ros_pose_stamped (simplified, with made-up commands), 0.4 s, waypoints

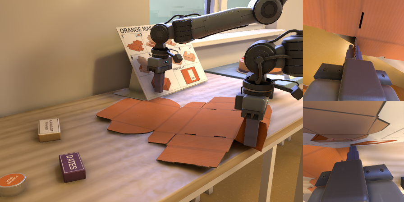R 575 -132 823, 4 -1 -100, -39 -92 -1, 0. L 258 226 808, 2 -2 -100, -19 -98 1, 7. Base. Camera 325 965 1133, 23 -92 -30, -97 -24 0
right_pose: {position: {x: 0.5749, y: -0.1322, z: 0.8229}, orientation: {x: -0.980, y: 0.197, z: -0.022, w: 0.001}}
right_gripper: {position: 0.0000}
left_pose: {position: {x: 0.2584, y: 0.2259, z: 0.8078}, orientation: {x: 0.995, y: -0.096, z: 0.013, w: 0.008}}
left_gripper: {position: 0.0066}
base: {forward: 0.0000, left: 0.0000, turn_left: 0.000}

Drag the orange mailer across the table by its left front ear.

right_pose: {position: {x: 0.5858, y: -0.1445, z: 0.8158}, orientation: {x: -0.978, y: 0.203, z: -0.043, w: -0.005}}
right_gripper: {position: 0.0004}
left_pose: {position: {x: 0.2412, y: 0.2287, z: 0.8019}, orientation: {x: 0.996, y: -0.091, z: 0.002, w: 0.003}}
left_gripper: {position: 0.0000}
base: {forward: 0.0001, left: 0.0000, turn_left: 0.000}
